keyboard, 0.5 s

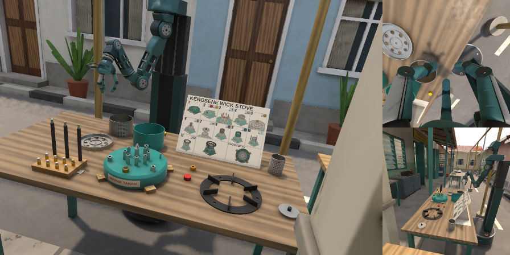R -430 379 1404, 0 100 0, 32 0 95, 40, tips 0 -29 152, 24 14 152, -24 14 152. Base. Camera 595, 4 36 93, 99 -12 0

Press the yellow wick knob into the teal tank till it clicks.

> d77 f36 s14 q20
